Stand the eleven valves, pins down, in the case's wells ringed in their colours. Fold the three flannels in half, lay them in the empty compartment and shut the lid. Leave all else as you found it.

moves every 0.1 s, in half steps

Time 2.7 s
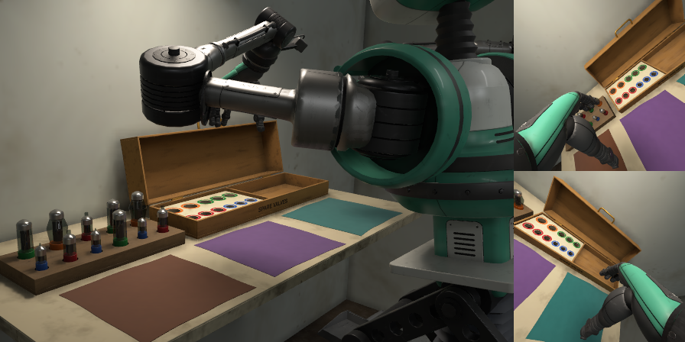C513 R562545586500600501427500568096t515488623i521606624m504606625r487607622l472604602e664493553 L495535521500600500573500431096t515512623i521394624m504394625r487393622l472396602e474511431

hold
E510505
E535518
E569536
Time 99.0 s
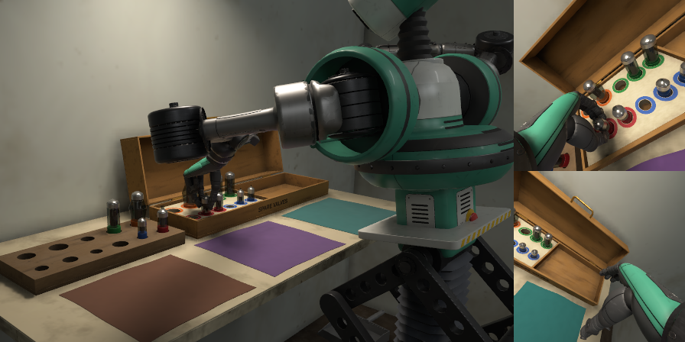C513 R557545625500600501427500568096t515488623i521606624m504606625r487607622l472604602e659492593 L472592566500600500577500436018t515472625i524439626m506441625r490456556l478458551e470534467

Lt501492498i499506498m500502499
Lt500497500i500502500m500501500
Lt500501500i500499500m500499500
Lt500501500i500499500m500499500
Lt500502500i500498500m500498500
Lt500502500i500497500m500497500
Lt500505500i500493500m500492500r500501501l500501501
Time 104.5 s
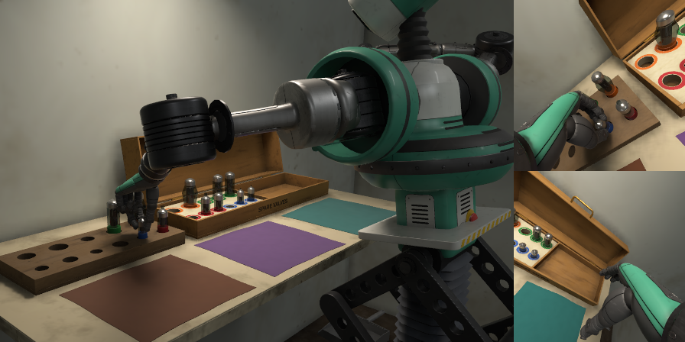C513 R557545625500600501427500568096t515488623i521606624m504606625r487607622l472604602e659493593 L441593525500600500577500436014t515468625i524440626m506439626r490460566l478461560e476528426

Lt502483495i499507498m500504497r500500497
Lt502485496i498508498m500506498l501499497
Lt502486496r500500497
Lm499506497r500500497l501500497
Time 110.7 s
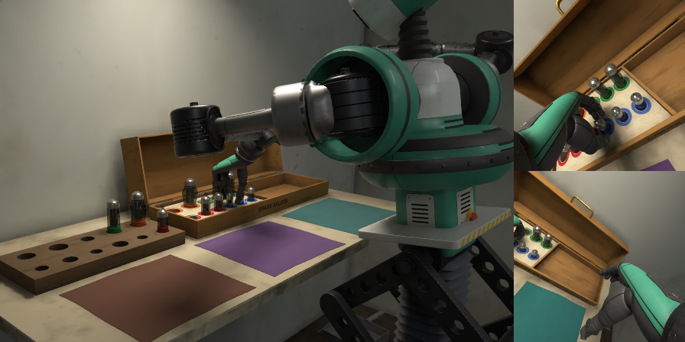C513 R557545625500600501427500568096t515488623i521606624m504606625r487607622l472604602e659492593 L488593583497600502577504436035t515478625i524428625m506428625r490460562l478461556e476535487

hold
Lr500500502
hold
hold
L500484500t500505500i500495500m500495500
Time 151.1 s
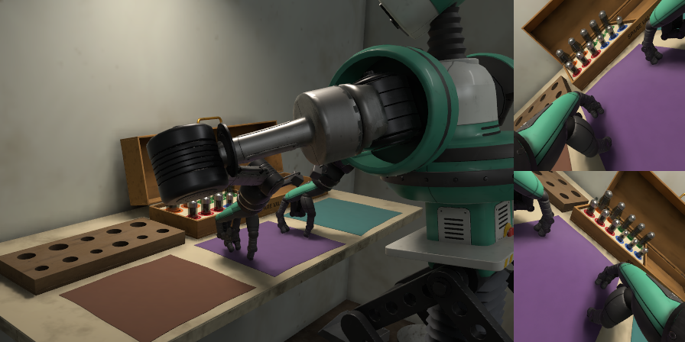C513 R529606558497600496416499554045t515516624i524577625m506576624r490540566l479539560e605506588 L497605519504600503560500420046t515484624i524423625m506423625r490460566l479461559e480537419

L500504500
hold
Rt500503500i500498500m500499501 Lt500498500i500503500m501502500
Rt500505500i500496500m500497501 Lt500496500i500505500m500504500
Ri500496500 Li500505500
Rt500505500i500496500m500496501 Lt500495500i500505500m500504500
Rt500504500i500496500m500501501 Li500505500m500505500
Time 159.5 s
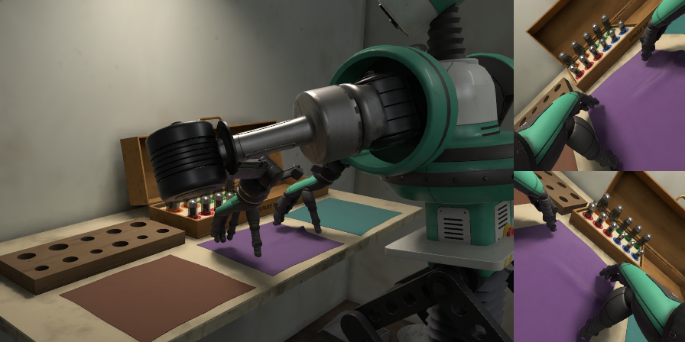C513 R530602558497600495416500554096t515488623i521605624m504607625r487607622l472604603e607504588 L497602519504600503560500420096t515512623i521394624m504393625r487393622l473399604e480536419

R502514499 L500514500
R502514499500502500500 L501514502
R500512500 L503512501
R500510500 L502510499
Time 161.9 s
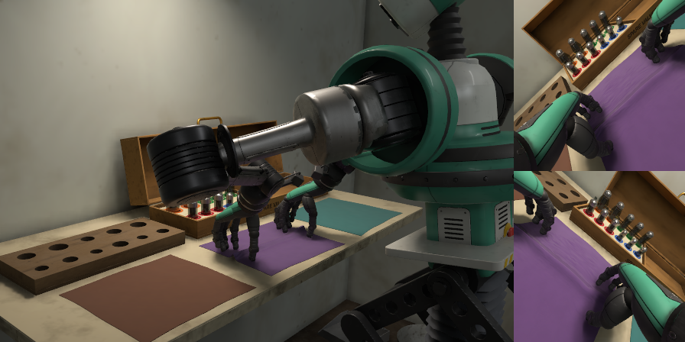C513 R530606558496600496417499555064t515512624i521577625m504605625r487583622l473585609e606506588 L497605519504600503560500420064t515490624i521419625m504403625r488417622l472420609e480538419

Rt500503500i500495500r500495500l500495500 Lt500496500i500505500r500505500l500505500
Rt500503500i500495500r500495500l500494500 Lt500496500i500505500m500505500r500505500l500505500
Rt500503500i500495500m500499500r500495500l500494500 Li500505500m500505500r500505500l500505500
Rt500503500i500495500r500495500l500495500 Lt500495500i500505500r500505500l500505500
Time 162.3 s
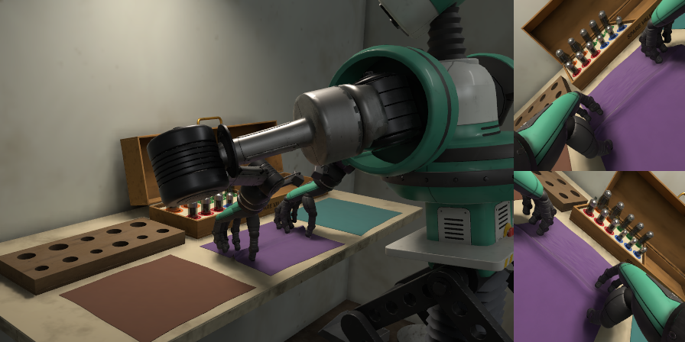C513 R530606558496600496417499555057t515516624i521570625m504606625r487577622l472577609e606506588 L498605519504600503560500420059t515489624i521425625m504405625r488423622l472427609e480538419

Rt500503500i500495500r500495500l500495500 Li500505500m500506500r500505500l500505500
Rt500503500i500495500r500495500l500495500 Li500505500r500505500l501505500
Rt500503500i500495500r500495500l500495500 Lt500495500i500505500m500505500r500505500l501505500
Rt500503500i500494500r500495500l500495500 Lt500495500i500505500m500506500r500505500l500505500
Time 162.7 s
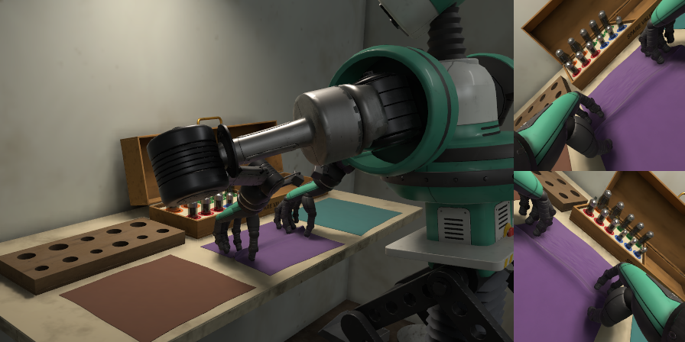C513 R530606558496600496417499555052t515519624i521567626m504605625r487571622l472571609e606506588 L498605519504600503560500420053t515487624i521431625m504407625r488430622l473433609e480538419

Rt500503500i500493500m500499501r500495500l500495500 Lt500495500i500505500r500505500l500505500
Rt500504500i500497499r500495500l500495500 Lt500494500i500505500r500505500l500505500
Rr500495500l500495500 Lt500494500i500506500m500505501r500505500l500505500
Rt500504500r500495500l500495500 Lt500494500i500506500r500505500l500505500
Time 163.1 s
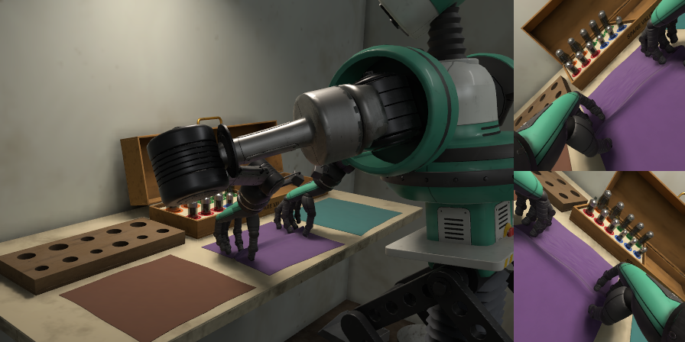C513 R530606558496600496417499555047t515523624i521563625m504605625r487564622l472565609e606506588 L498605519504600503560500420046t515485625i521438626m504410625r488436622l472440609e480538419

Rt500504500r500495500l500495500 Lt500493500i500506500m500505500r500505500l500505500
Rt500504500r500495500l500495500 Lt500493500i500506500r500505500l500505500
Rt500504500i500501500r500495500l501495500 Lt500493500i500506500m500505500r500505500l500505500
Rt500504500r500494500l501495500 Lt500492499i500506499m500505500r500505500l500505500
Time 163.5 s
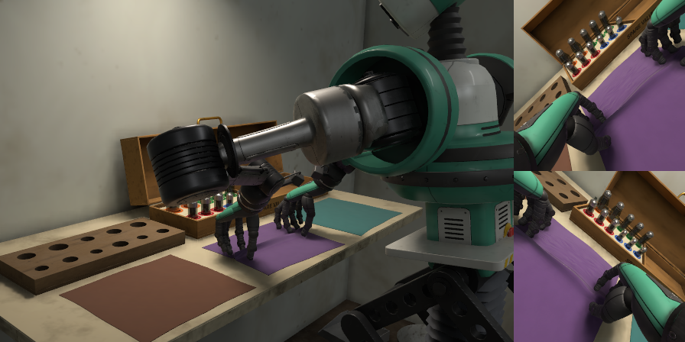C513 R530606558496600496417499555042t515527624i521564625m504605625r487559622l472558609e606506588 L498605519504600503560500420037t515480625i521445626m505413625r488442622l472446609e480538419

Rt500504500r500494499l500495500 Lt500496499i500507499r500505500l500506500
Rt500504500r500493499l500495500 Lm499505500r500505500
Rt500504500i500501500r500498499l500495500 Li500504500m499505500r500505500
Rt500504500l500495500 Li500504499r500505500
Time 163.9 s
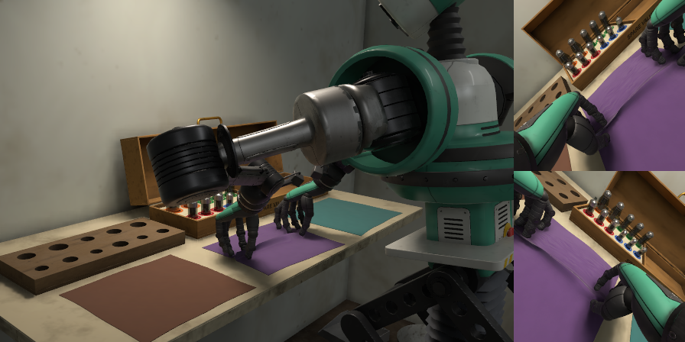C513 R530606558496600496416499555037t516532625i521564625m504605625r487557622l472552609e606506588 L497605519504600504560501420030t515477624i521451625m504414625r488449622l472451609e480538419

Rt499504500l500496500 Lm500505500r500505500
Rt499504500
Rt500504500i500501500
Rt500505499 Lt501490499i499502500m500502500r500486500l500488500
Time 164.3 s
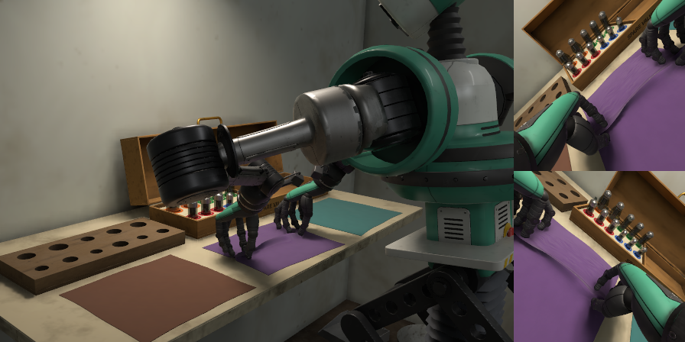C513 R530606558496600496416499555034t515536625i521565625m504605625r487557622l472549609e606506588 L497605519504600504560501420028t515477624i521454624m505415625r488452622l472451609e480538419

Lt502476494i499508496m500506499l501485500
Rt500505499i500501500 Lt504466487i498515492m500511498r500489500l501488500
Rt500502500 Lt503469487i498517491m499512498r500499500l501497500
hold
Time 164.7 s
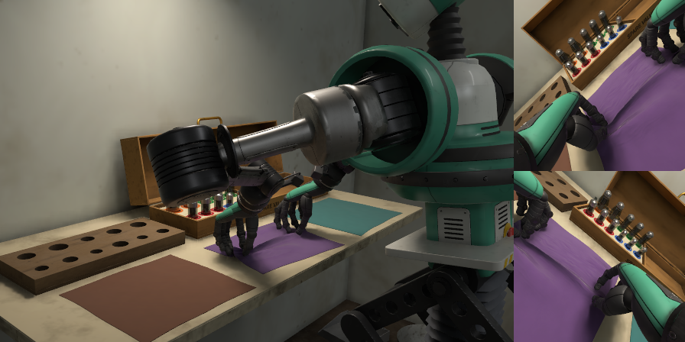C513 R530606558496600496417499555030t515541624i521566625m504605625r487557622l472549609e606506588 L497606519504600503560500420010t515464622i521452625m504426623r488440622l473438609e480538419

Rt500502500i500501500 Lt504472487m500505499r500503500l500503500
Lt504472487m500504500r500504500l500504500
Rt500502500i500502500
Rt500503500 Lt504472487m500502500l500503500
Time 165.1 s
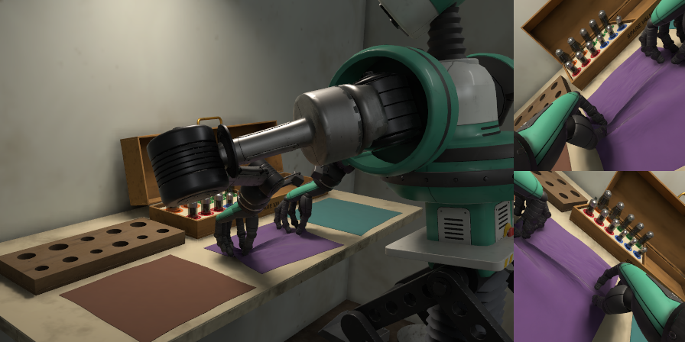C513 R530606558496600496417499555029t515542624i521567625m504605625r487557622l472549609e606506588 L498606519504600503560500420007t515462622i521451625m504430623r488444622l473442609e480538419

Rt500504500 Lt504471487m500502500r500502500
Ri500502500
Lt504471486m500502500r500502500l500501500
Rt500503500 Li497522489l500502500
Ri500502501
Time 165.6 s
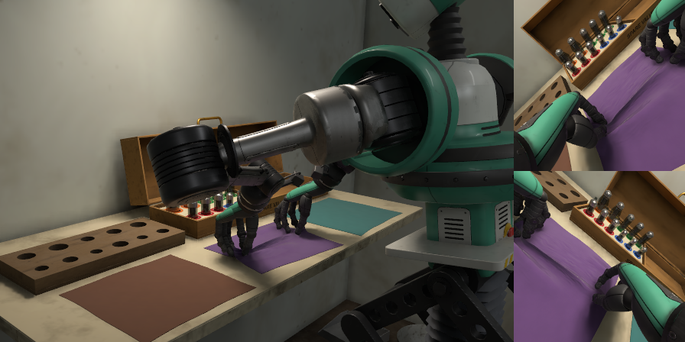C513 R530606558496600496417499555028t515544625i521569625m504605625r487557622l472549609e606506588 L498605519504600503560500420006t515461623i521450626m504432623r488446622l472444610e480538419

Lt504471486i497522489m500501500r500501500
Rt501514495i500492499m500493501r501522500l498521502
Rt503526488i500485496m501488501l500533500 Lt504470485r500501500l500501500
Rt504532482i499480494m501485501l502528499
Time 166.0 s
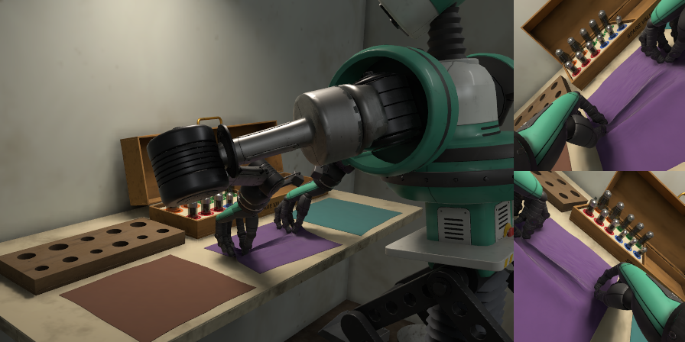C513 R530606558496600496417499555012t516557621i521564625m504604625r487574622l470567611e606506588 L498606519504600503560500420005t515461623i522450626m504433623r488447622l472445610e480538419

Rt503523486r500505499l503513498
Rm500488500r500496499l501502499 Lm500501500
R504506498497500499500i499483494m500490500
Rt506517490m500491500r500495499l500499500
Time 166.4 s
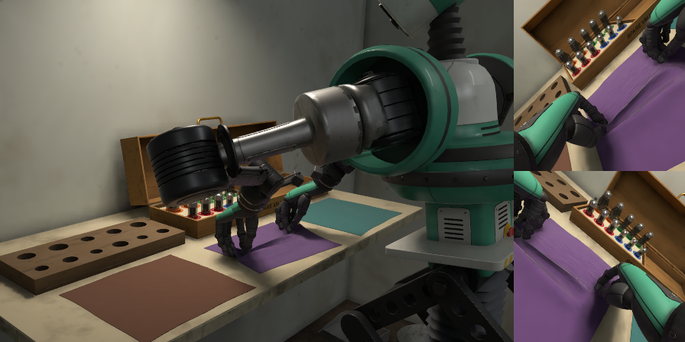C513 R530605558496600496416499555002t513563618i521565625m504596625r488576621l473580609e606506588 L498606519504600503560500420004t515461623i522450626m504434623r488447622l472446609e480538419

Ri500482494m500492500r500498500l500499500 Lr500501500
Rr500501500
Rr500501500l500499500
Rm500493500r500498500l500498500
